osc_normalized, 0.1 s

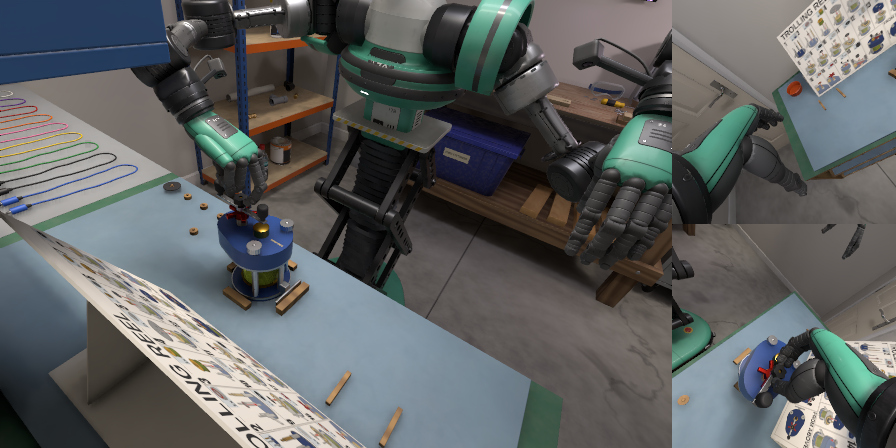R 518 -21 197, -1 2 -100, -24 97 2, 24, tips 16 27 124, 23 66 125, 5 66 125, -9 40 58, -21 40 53. L 390 448 306, 0 0 -100, -100 0 0, 96, tips 15 12 123, 21 -106 124, 4 -106 125, -13 -107 122, -28 -104 102. Base. Camera 857 358 525, -70 -38 -60, -56 82 12

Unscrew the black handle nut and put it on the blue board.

[0.001, 0.001, 0.009, 0.004, 0.003, -0.297, 0.41, -0.007, 0.002, 0.000, 0.000, 0.000, 0.000, 0.006, 0.004, 0.000, 0.000, -0.007, 0.003, -0.005, -0.001, 0.022, 0.000, 0.000, 0.000, 0.000, 0.000, 0.000, -1.00, 0.000, 0.000, 0.000, 0.000, 0.000, 0.000, 0.000, 0.000, 0.000, 0.000, 0.000, 0.000, 0.000, 0.000, 0.000, 0.000, 0.000, 0.000]
